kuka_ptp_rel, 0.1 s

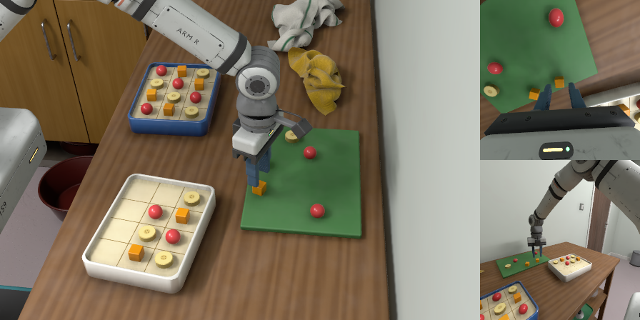R joints -5 41 88 0 51 26, 657 48 62, -1 0 -100, -36 -93 0, 34. Torso joints 494. Base. Camera 756 -776 840, -12 74 -67, 99 13 -3

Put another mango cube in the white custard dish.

PTP_REL {A1 -0.01, A2 0.75, A3 0.22, A4 0.00, A5 -0.94, A6 0.27}
